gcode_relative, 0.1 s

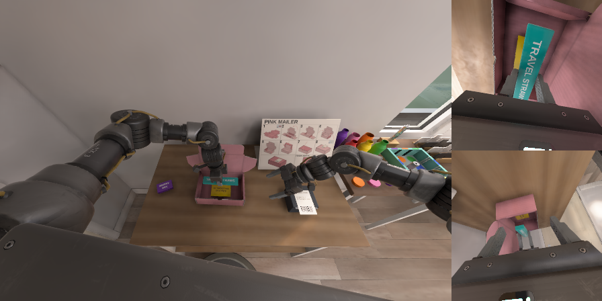R 461 -129 168, -8 66 -74, -99 -12 1, 91. L 478 102 119, 1 -12 -99, 99 12 0, 35. Base. Camera 126 15 769, 64 11 -76, 17 -99 0

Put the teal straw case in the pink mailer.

T2 G91 G1 X-3.9 Y-0.1 Z-17.2 A0.0 B0.0 C0.0 S30.4
